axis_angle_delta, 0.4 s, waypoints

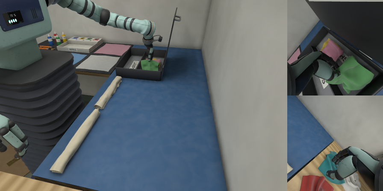R 349 -389 243, 0 0 -100, 100 9 0, 29, tips 12 19 105, 18 60 105, 3 60 105. L 451 437 96, 1 -35 -94, 4 -94 35, 1, tips 11 -34 103, 17 -47 104, 3 -49 104. Base. Camera 662 -528 527, -21 79 -58, 97 25 0

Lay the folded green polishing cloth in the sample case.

right gripper: 2.9; thumb: 0.0 0.0 0.0; index: 0.0 0.0 0.0; middle: 0.0 0.0 0.0
left position: -0.1 2.7 -2.8; rotation: 0.74 -0.60 0.30 0.2; gripper: 0.0; thumb: 0.4 -0.9 -0.3; index: 0.0 0.6 -0.2; middle: 0.0 0.2 -0.1
base: 0.0 0.0 0.0
